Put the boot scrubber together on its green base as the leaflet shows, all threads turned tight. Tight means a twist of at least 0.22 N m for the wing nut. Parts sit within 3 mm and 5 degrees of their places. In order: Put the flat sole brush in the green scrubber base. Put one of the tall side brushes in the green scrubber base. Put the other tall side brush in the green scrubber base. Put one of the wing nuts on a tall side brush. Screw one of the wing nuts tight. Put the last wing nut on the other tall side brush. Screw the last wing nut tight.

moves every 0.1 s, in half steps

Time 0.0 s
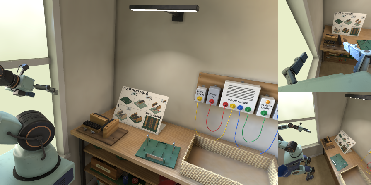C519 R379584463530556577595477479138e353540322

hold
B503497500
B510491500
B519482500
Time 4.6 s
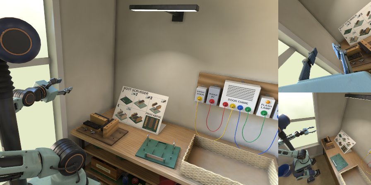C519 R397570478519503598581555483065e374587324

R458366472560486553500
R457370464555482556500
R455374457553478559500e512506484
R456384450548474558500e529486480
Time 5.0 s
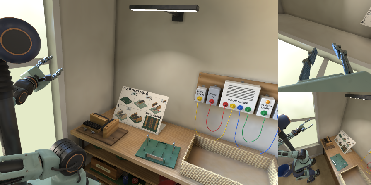C519 R389542470513470594549585520065e377590320

R458390444544472560500e563442468
R467394438539468564500e584420467
R474398436536466564500e566444478
R478392434534466563500e531480489
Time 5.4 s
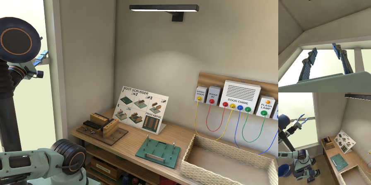C519 R382519457512449585498586551065e391578315

R481384431534466560500
R483380431533470554500
R485378435530476552500
R482382442526478551500
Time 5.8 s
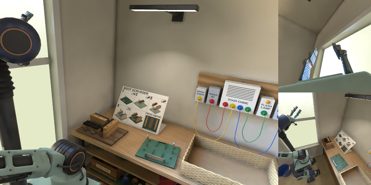C519 R378492442519437575452561563065e393574315

R486396450520478549500
R489404453516476548500
R495412455512472550500e510460523
R503420454509468553500e522458520
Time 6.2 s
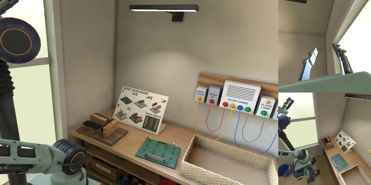C519 R377471432530439573423529556065e396565320

R512428453507464556500e538452517
R529438454501460560500e552450515
R539444454499456563500e560450514
R551458464495458565500e566452516
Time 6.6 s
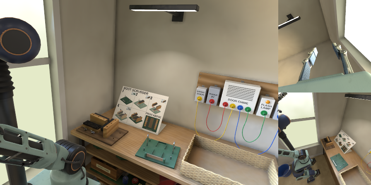C519 R382457422532453583405488529065e407553324

R564472474489460565500
R579490491482462565500
R591508508475464564500
R600536535467472561500
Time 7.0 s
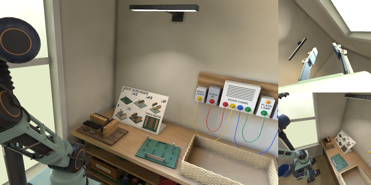C519 R399454419522480596417445507065e423544329

R603558553461480556500
R596574566457488545500
R589588571453494534500
R578596572453498524500e545476543
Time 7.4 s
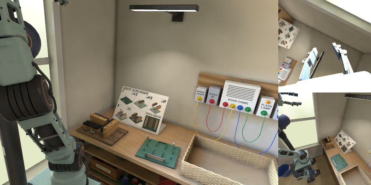C519 R420470433511518598439423521065e438537337

R571604574454500520500e539478544
R569610575454500517500e531480545
R564610571453500514500e525480545
R563612565454498512500
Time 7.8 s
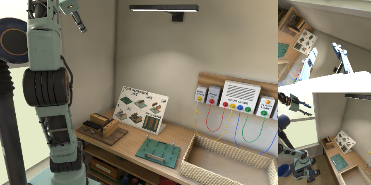C519 R435493449505551586449428546065e445533346

R563614562458496515500
R559612557462494516500
R556610552465492516500
R554606548469490516500
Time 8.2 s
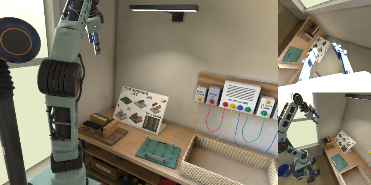C519 R448518463494574567453439564065e449530355

R552604547471490518500
R548600548476490517500e510490551
R543600552479490514500e504490557
R540604559480490509500e489486573
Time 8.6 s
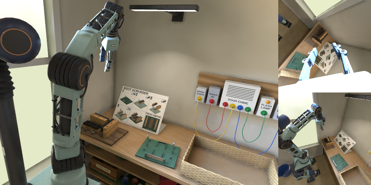C519 R458541474479584550455446571065e451528367

R534606567479490504500
R525608578481486495500
R516608584485480490500
R505608588489470489500
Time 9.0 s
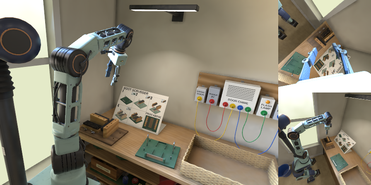C519 R464565490475590534445457572065e441526392

R495606590494462485500
R481604592502452484500
R467602594511442486500
R457600593517434488500
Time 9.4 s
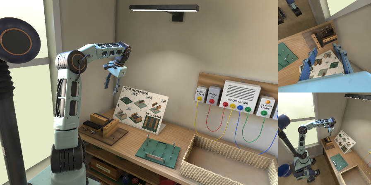C519 R461585508474593525423464553065e433532418

R449596590521430486500
R444592583526426487500
R441590578528424487500
R445588569530426485500e491532547
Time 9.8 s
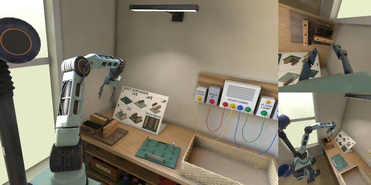C519 R448609529469592524405470492065e433540432

R446586562531426486500e491532544
R451584553531430486500
R462578541528436487500
R473570527524444486500
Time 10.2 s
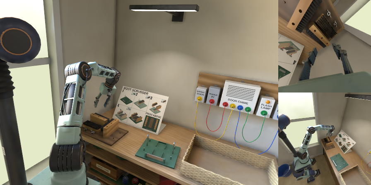C519 R438628540465590525421486440065e432548442

R485558516520452488500
R492546507515464491500
R497534500509474495500
R500518500505486497500
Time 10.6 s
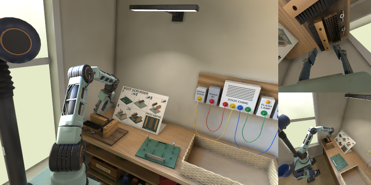C519 R436639542464590525441499419065e434551446

R500504500
hold
hold
hold
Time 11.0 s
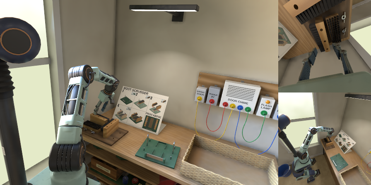C519 R436640542464590525443500418065e434551446

R508518503500502500500
R512534504
R510540503500502500500
R504534501
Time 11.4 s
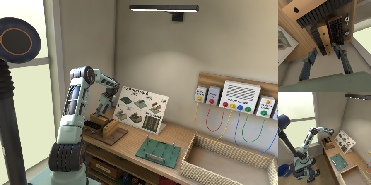C519 R438647543464590525442500419065e435553448

R500532500
R500532500e494512511
R500532500
R500530500
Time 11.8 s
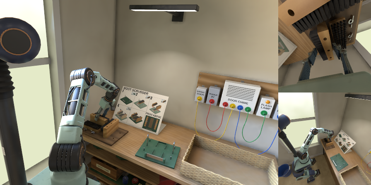C519 R438654543464590525442500419065e434555450

R500518500
hold
hold
hold
R500498500500500500477
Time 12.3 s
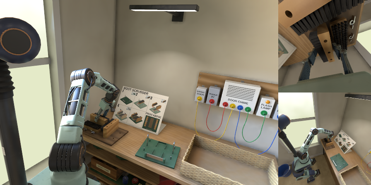C519 R438655543464590525442500419065e434556450

hold
hold
hold
hold
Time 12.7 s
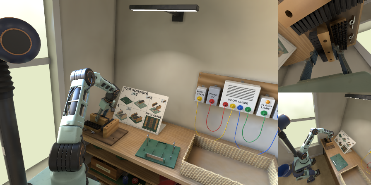C519 R438655543464590525442500419053e434556450

hold
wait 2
R505494509500498500500
R510486516500494500500
R512490520500492500500
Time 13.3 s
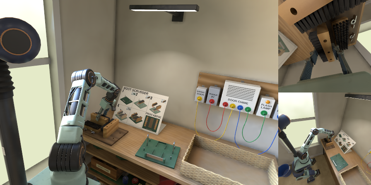C519 R439654545464590524444500417053e435557452

R511496521500494500500
R509506517500494500500
R505510509502496501500
hold
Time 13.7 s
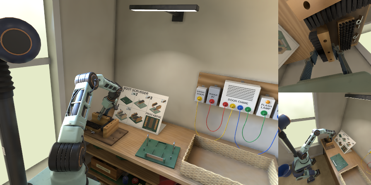C519 R441655548463590522447500415053e438561455

hold
R500502500500500500512
hold
hold
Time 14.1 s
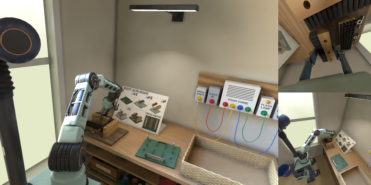C519 R441655548463590523447500415063e438562455

hold
hold
hold
R500472500
R497446495
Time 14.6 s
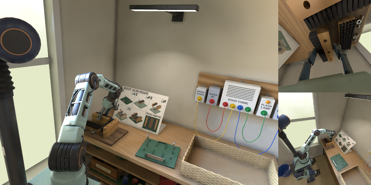C519 R441653548463590523447500415066e438561455

R483434474
R464442451500498500500
R448468431e463440440
R445502424498498499500
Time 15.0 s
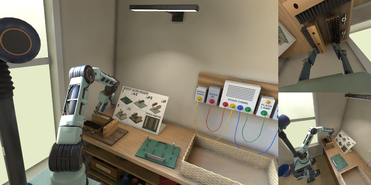C519 R435642539463590523448500415066e433549444

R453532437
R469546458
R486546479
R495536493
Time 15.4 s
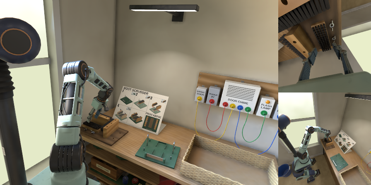C519 R427649529463590523448500415066e430545439

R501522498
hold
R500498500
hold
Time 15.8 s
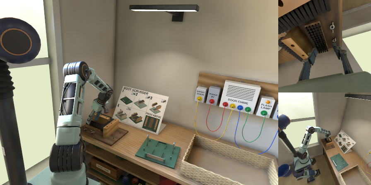C519 R427652529463590523448500414066e430546440

hold
hold
R506510505500498500500
R514518508500496500500
R512526507
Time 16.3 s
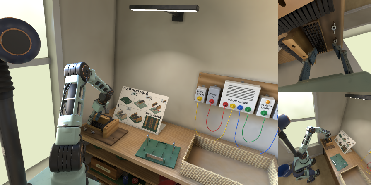C519 R429655530463590522450500414066e431547442

R505526504
R500526500
R497536498
R497544495
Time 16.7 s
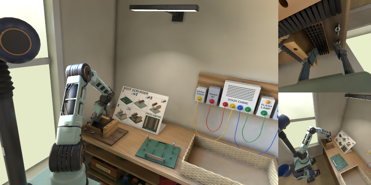C519 R430657531463590525450503414067e432549443

R496550489
R496546486
R495540481
hold
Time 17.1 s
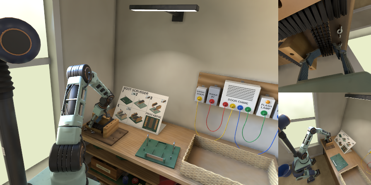C519 R429661531463590524450503413065e432550445

R497518490
hold
hold
R499494494497502500490
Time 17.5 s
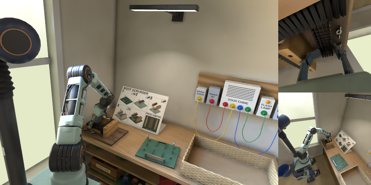C519 R429662531462590522450501413065e432551445

R499474494e490490490
R498456499
R500452500
R502454501500500500494
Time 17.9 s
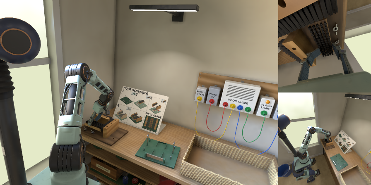C519 R429655530463590522449500414062e431548442

R500462500
R500480500
hold
hold
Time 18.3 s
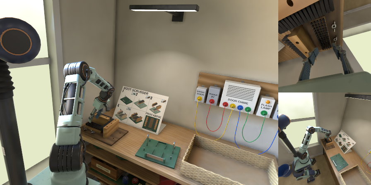C519 R429650530463590522449500414063e431546440

hold
R511512489500498500503
R523526480500496500500
R520534485500496500500
